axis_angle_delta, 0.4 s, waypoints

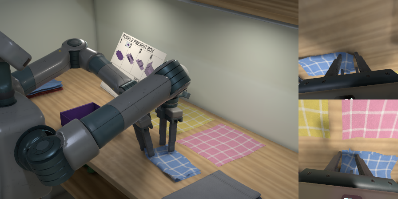R 655 -12 815, -11 -2 -99, -15 -99 4, 56. L 572 6 815, 20 -6 -98, 15 99 -3, 52. Base. Camera -381 -1306 1754, 54 73 -41, 79 -61 -3

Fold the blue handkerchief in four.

right position: 0.0 0.0 -0.1; rotation: 0.44 -0.43 0.79 0.1; gripper: 4.4
left position: 0.0 0.0 -0.1; rotation: -0.72 -0.69 0.00 0.5; gripper: 3.9
base: 0.0 0.0 0.0
